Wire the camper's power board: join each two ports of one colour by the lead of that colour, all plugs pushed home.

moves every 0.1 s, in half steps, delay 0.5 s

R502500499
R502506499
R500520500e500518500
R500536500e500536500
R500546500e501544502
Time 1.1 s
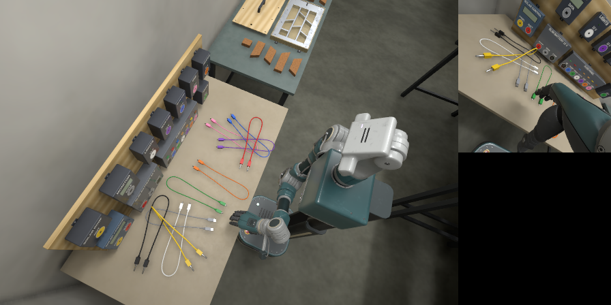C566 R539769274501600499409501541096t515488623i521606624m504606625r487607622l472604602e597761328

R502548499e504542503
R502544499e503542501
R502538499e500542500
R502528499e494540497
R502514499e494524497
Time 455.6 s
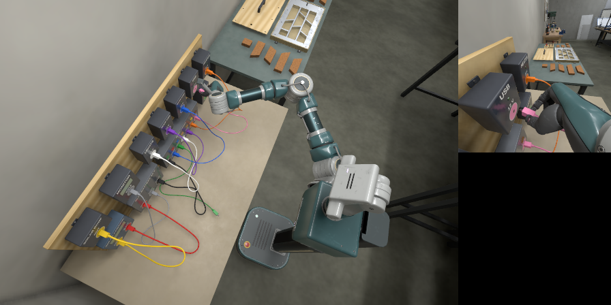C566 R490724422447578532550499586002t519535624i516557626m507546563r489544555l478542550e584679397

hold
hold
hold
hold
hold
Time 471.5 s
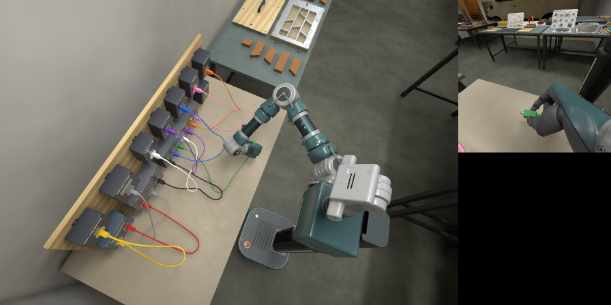C566 R559779383517578560594506465002t515534624i516556625m506545563r490543556l478541551e578691397

R503476594503442501500e636534488
R481478585503440501500
R451482564503440501500
R427486537501440502500
R418492500501446502500
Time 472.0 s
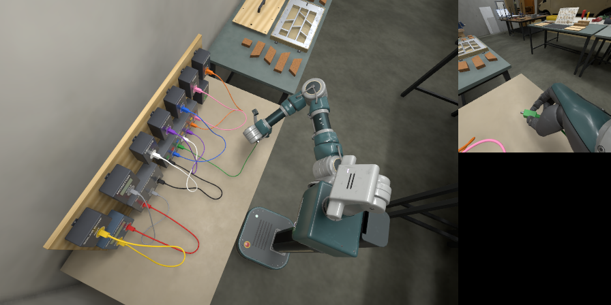C566 R567773413483578560598508518002t515534624i516556625m506545563r490543556l478541551e613694404

R423494469501454502500
R437496453501464502500
R455498453499476503500
R475498466499484503500
R487498477
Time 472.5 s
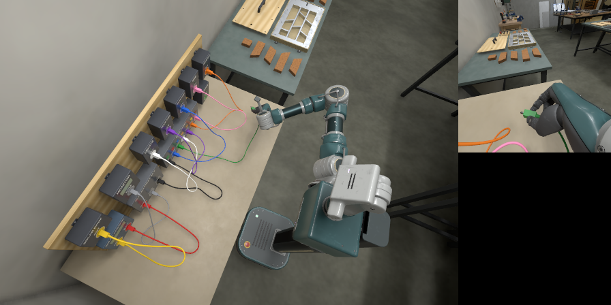C566 R560769431456578545578509561002t515534624i516556625m506545563r490543556l478541551e635699402

R495498489500496500500
R497498495
hold
hold
hold
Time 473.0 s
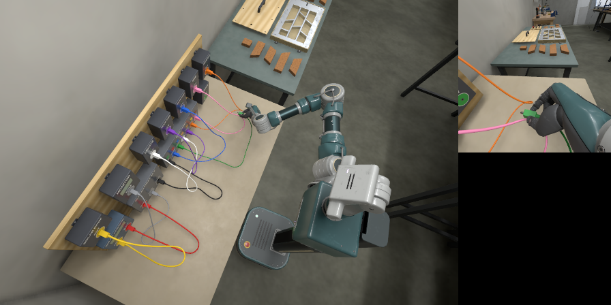C566 R542768423443578527553510584002t515534624i516556625m506545563r490543556l478541551e630698403

R499492498498500501500
R494484501
R484472503498500501500
R471464505
R457468507498498501500
R445476511t506533484i506469484
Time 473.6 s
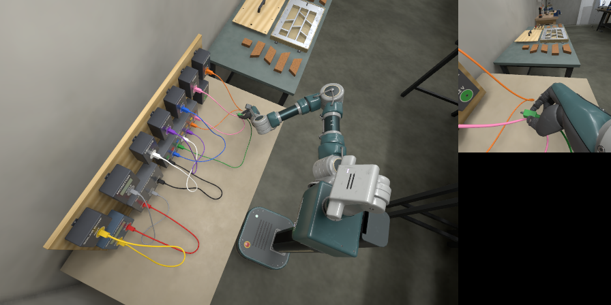C566 R541768421442578525551510585002t515534624i516556625m506545563r490543556l478541551e629698403

R438486514498496501500
R437496517
R440504518499496503500t503533485i507465481
R442508522499494503500
R450516531498492501500
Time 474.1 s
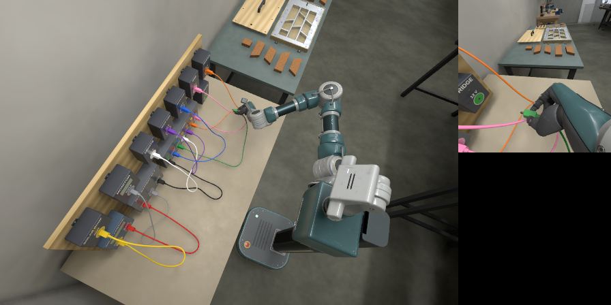C566 R533761423441578523550512586002t515534624i516556625m506545563r490543556l478541551e626696403

R462522541500492500500
R472526549501492502500t503534484i507465480
R478528551499494503500
R476526547498496501500
R473522540498496501500
